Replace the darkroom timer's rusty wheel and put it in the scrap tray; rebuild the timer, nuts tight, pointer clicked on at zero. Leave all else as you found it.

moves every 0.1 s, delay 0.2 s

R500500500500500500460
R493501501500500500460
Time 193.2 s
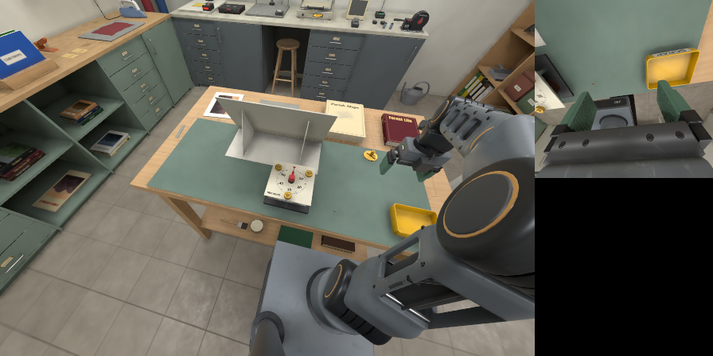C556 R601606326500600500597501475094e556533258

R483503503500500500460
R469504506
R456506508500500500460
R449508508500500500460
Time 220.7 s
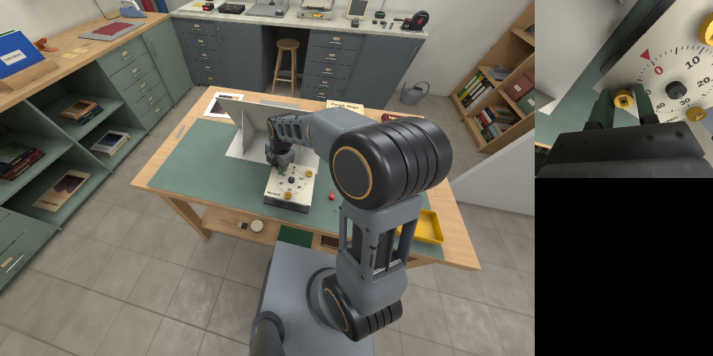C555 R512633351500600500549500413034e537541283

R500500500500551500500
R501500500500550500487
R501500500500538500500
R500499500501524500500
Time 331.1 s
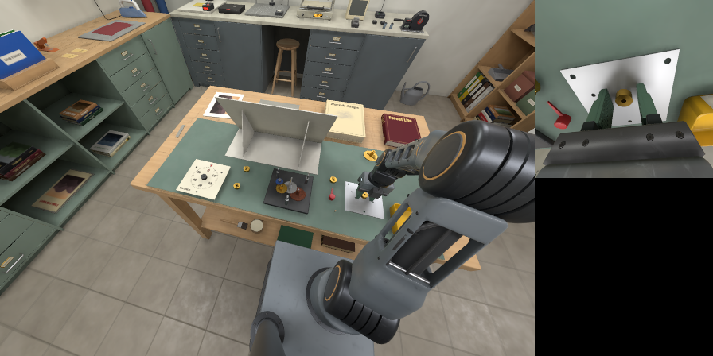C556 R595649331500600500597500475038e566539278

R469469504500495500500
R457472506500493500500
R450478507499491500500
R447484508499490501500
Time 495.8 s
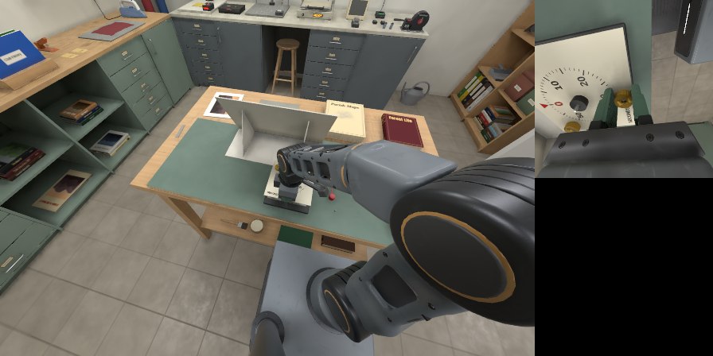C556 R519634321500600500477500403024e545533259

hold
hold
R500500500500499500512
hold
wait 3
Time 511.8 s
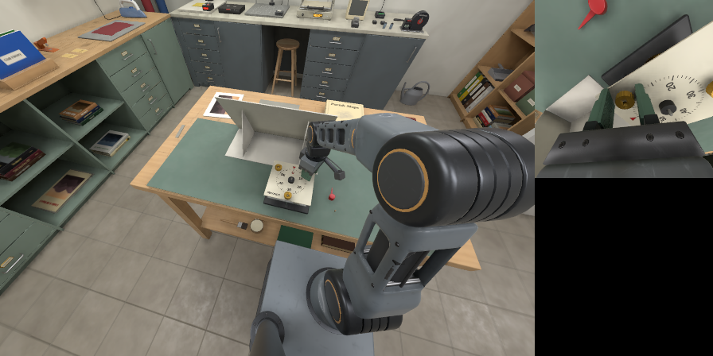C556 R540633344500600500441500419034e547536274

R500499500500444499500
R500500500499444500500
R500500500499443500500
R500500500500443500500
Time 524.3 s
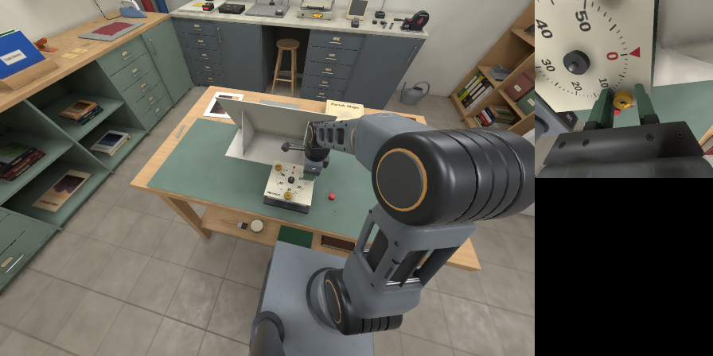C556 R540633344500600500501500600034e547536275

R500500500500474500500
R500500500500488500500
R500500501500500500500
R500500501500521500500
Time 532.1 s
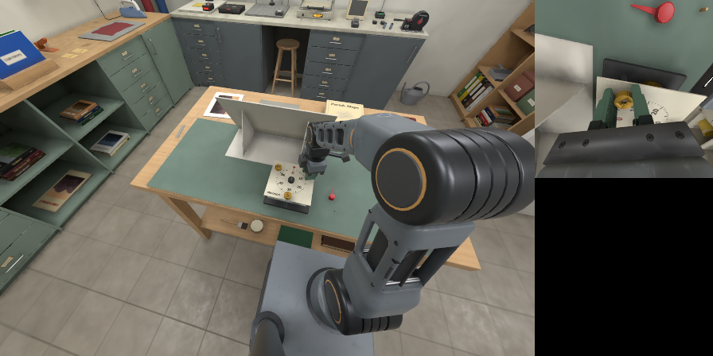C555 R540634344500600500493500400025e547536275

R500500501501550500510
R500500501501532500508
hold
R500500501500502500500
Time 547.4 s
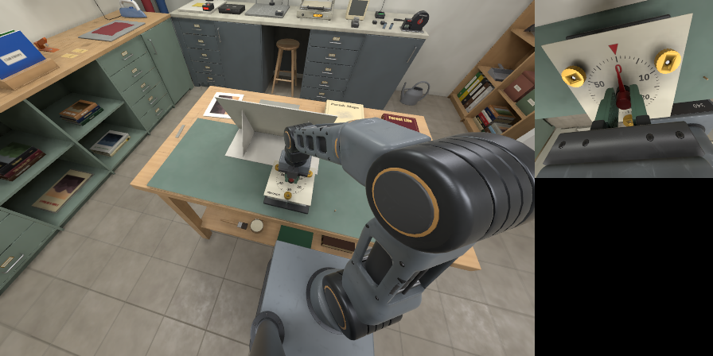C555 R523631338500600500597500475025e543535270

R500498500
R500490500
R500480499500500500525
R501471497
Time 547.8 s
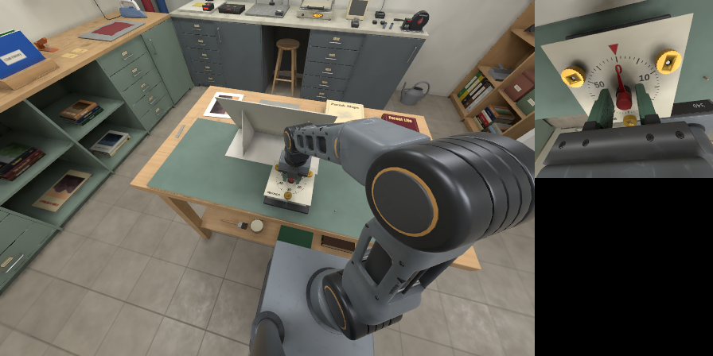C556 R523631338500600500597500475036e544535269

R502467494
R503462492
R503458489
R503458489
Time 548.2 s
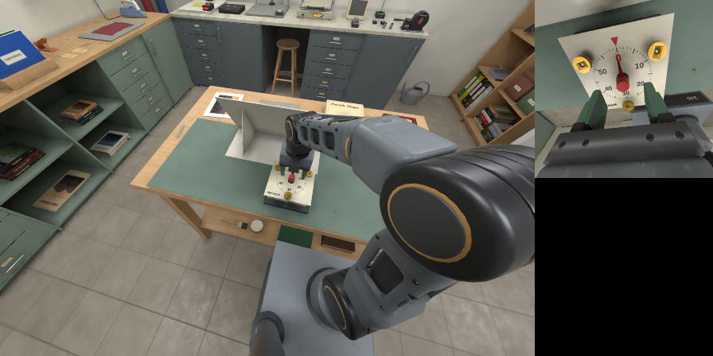C556 R524618336500600500597500475061e546533261

R503463490
R503472492
R502482495
R501491498
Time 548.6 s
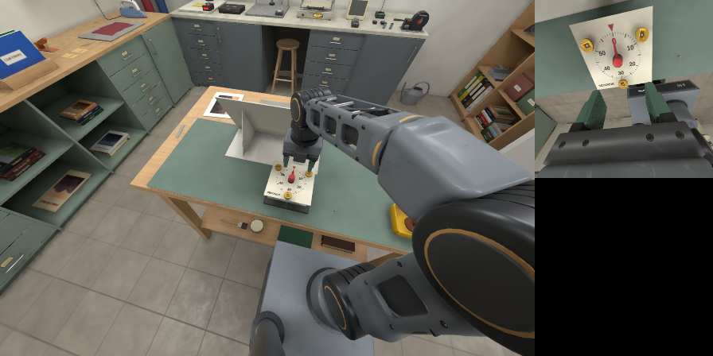C555 R525601332500600501597500475061e549532252

hold
R500500500
hold
hold
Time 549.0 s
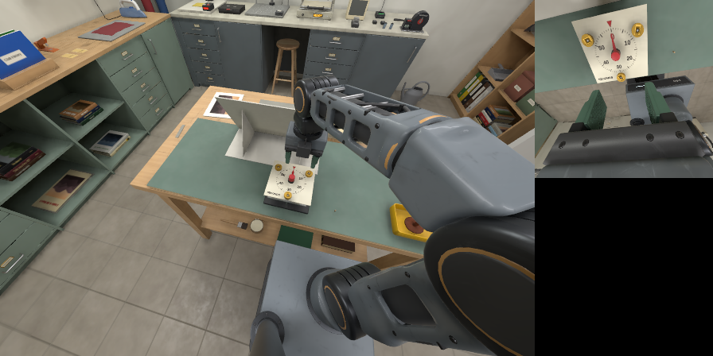C556 R525598331500600500597500475061e549532251

hold
hold
hold
hold
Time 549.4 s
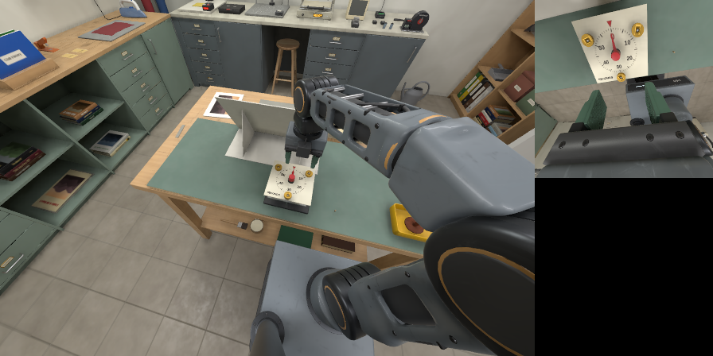C556 R525598331500600500597500475061e549532251

hold
hold
hold
hold
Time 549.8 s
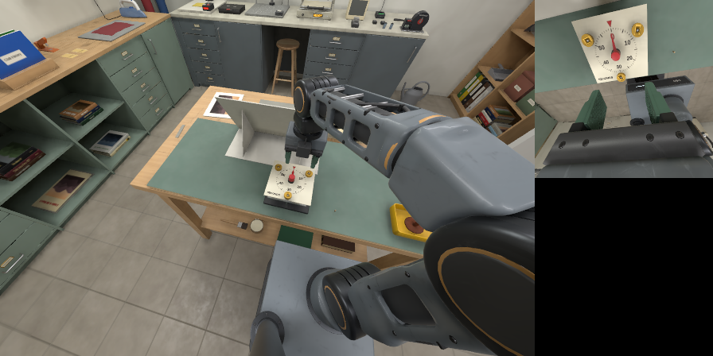C556 R525598331500600500597500475061e549532251

done
